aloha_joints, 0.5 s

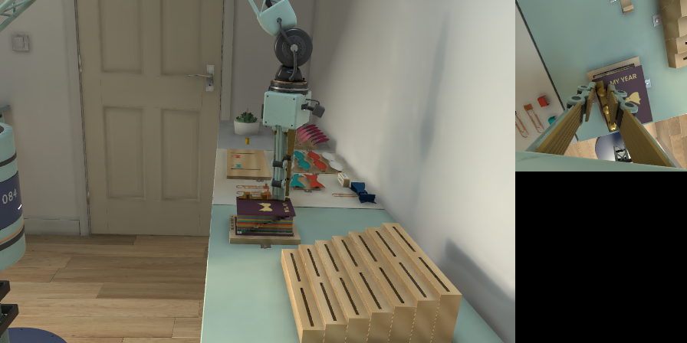R joints 2 45 101 0 34 21, 817 -32 101, 0 0 -100, -40 -92 0, 25. Torso joints 149. Base. Camera 701 -1068 466, 5 95 -30, 100 -3 6
[0.041, 0.784, 1.770, -0.003, 0.591, 0.373, 0.14, 0.149, 0.000, 0.000, 0.000]

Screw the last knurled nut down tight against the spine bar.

[0.040, 0.783, 1.772, -0.005, 0.588, -0.445, 0.14, 0.149, 0.000, 0.000, 0.000]
